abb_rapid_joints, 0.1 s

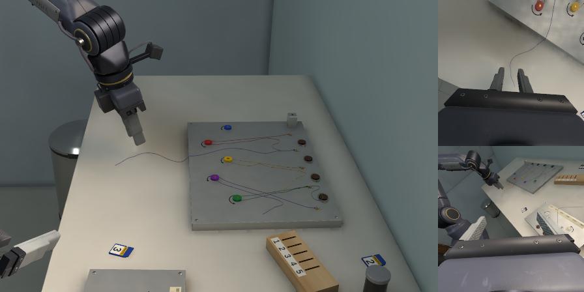R joints -6 16 -14 104 52 72 86, 438 -91 1013, 7 91 -42, 91 -23 -34, 110. L joints 78 29 78 114 113 -63 69, 406 380 850, 18 16 -97, 66 -75 0, 28. Torso joints 405. Camera 768 -531 1397, -18 84 -51, 97 22 3
T_ROB_R: MoveAbsJ [-6.2,15.8,-14.1,104.0,52.5,72.3,86.1], vmax, fine, tool0;
T_ROB_R: g_MoveTo 110.0;
T_ROB_L: MoveAbsJ [78.4,29.1,77.5,114.3,112.9,-63.2,68.8], vmax, fine, tool0;
T_ROB_L: g_MoveTo 28.3;
Set_torso [405.3];

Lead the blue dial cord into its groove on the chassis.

T_ROB_R: MoveAbsJ [-6.2,15.8,-14.1,103.9,52.5,72.4,86.1], vmax, fine, tool0;
T_ROB_L: MoveAbsJ [74.3,34.1,73.2,108.6,116.9,-68.5,67.7], vmax, fine, tool0;
